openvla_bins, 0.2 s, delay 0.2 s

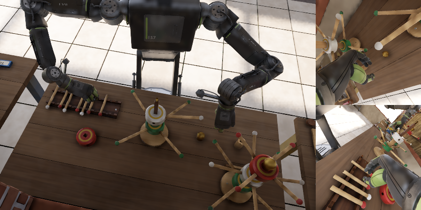R -329 -36 1164, 10 52 85, 99 5 -14, 14, tips 15 32 125, 23 61 125, 6 61 125, -10 40 66, -21 39 60. L 263 60 1011, 20 6 98, 10 -99 4, 30, tips 15 -24 125, 24 -69 126, 6 -69 125, -10 -40 66, -21 -39 60. Base. Camera 1073, 5 -52 -85

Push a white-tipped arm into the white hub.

127 128 129 128 129 129 37 128 128 128 128 128 128 128 128 128 128 128 128 128 128 128 123 133 139 128 129 127 80 128 128 128 128 128 128 128 128 128 128 128 128 128 128 128 128 128 128
